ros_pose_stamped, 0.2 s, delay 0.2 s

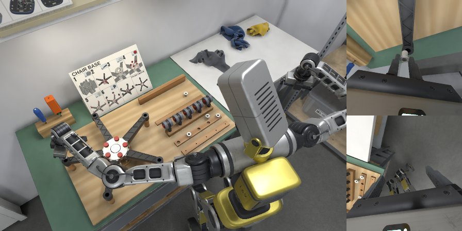R 300 -380 257, 0 0 -100, -57 -82 0, 110. L 373 745 164, 9 32 -94, -96 28 0, 24. Base. Camera -231 401 1124, 55 -18 -81, -31 -95 -1
right_pose: {position: {x: 0.3000, y: -0.3800, z: 0.2574}, orientation: {x: -0.954, y: 0.301, z: 0.001, w: 0.001}}
right_gripper: {position: 0.1100}
left_pose: {position: {x: 0.3731, y: 0.7450, z: 0.1644}, orientation: {x: -0.591, y: 0.788, z: 0.104, w: 0.135}}
left_gripper: {position: 0.0242}
base: {forward: 0.0000, left: 0.0000, turn_left: 0.000}

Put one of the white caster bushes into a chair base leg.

right_pose: {position: {x: 0.3002, y: -0.3801, z: 0.2574}, orientation: {x: -0.954, y: 0.301, z: 0.001, w: 0.001}}
left_pose: {position: {x: 0.3684, y: 0.7532, z: 0.1587}, orientation: {x: -0.596, y: 0.784, z: 0.107, w: 0.137}}
left_gripper: {position: 0.0195}
